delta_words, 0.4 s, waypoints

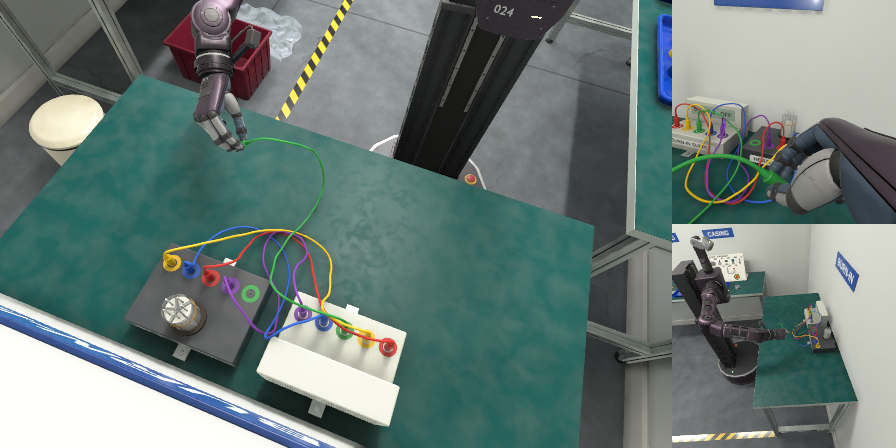R -138 558 430, 47 76 -45, -43 -25 -87, 7, tips 12 29 104, 20 48 105, 8 49 105, -9 36 47, -18 35 43. Base. Camera 713, 5 90 44, 100 -6 0

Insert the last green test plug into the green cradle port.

R right 2 up 4 near 19 tipnear 2 cw 2 tipright 4 close 7t503523491i498490496m497488494r500499500l501499501 B500500500
